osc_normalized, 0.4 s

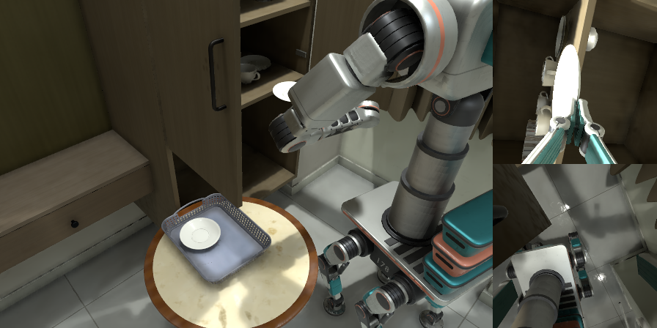R 330 -218 1110, 0 0 -100, 0 -100 0, 144. L 507 145 873, 96 19 -21, -21 -4 -98, 1. Camera -497 954 1588, 68 -37 -63, -48 -88 0

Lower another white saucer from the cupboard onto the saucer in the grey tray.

[0.000, 0.000, 0.000, 0.000, 0.000, 0.000, -1.00, -0.252, 0.447, -0.285, -0.069, 0.148, 0.386, 1.00]
